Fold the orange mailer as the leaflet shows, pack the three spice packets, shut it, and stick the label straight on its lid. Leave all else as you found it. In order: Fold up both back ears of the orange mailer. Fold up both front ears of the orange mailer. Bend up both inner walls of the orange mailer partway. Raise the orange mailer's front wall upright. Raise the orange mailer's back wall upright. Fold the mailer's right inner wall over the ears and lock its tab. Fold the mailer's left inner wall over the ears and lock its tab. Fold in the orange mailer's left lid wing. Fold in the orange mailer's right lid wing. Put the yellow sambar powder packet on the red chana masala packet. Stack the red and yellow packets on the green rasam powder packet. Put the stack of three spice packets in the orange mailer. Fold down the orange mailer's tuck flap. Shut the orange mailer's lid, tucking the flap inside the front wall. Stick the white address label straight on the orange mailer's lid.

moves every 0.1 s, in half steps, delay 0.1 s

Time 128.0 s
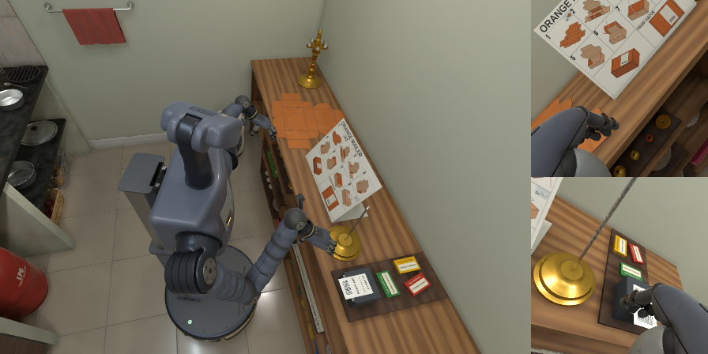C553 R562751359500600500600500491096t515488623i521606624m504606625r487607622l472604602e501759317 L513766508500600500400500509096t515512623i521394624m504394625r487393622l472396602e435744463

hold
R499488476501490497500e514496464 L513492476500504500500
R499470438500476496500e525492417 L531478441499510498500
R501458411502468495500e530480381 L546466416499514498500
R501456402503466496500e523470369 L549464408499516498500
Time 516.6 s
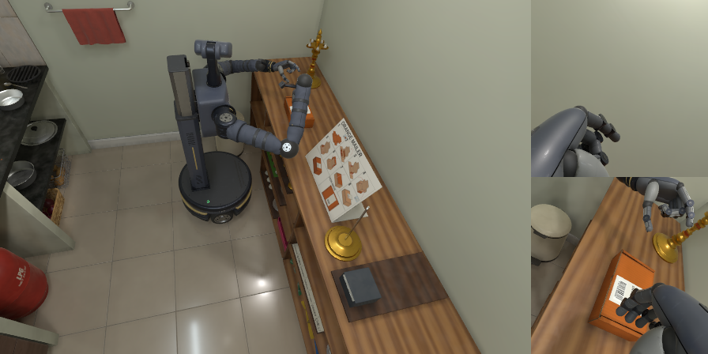C553 R555749548503598483502517599070t515505624i521590625m504589625r488590622l473589609e542745472 L555743613562529427434569472046t515495625i515411626m506457574r490460566l478461560e457784689

hold
hold
hold
hold
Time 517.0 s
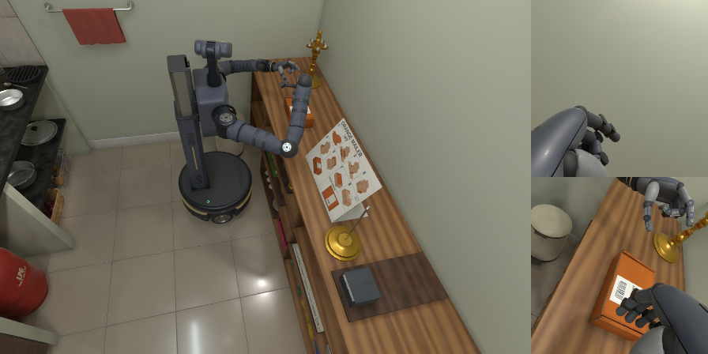C553 R555749548503598483502517598070t515505624i521590625m504589625r488590622l473589609e542745472 L555743614562529427434569472046t515495625i515411626m506457574r490460566l478461560e457784689

L499500498
hold
hold
hold
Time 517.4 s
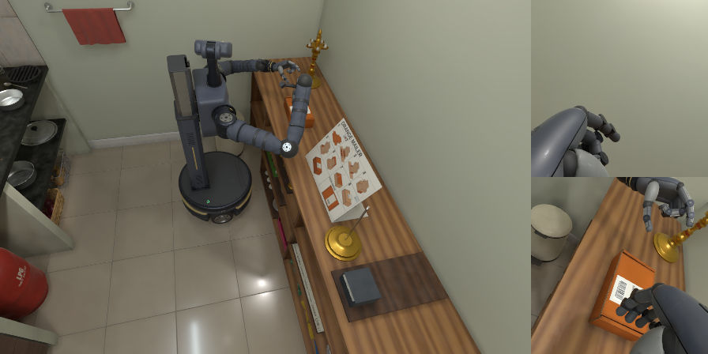C553 R555749548503598483502517598070t515505624i521590625m504589625r488590622l473589609e542745472 L555743613562529427434569472046t515495625i515411626m506457574r490460566l478461560e457785689

done
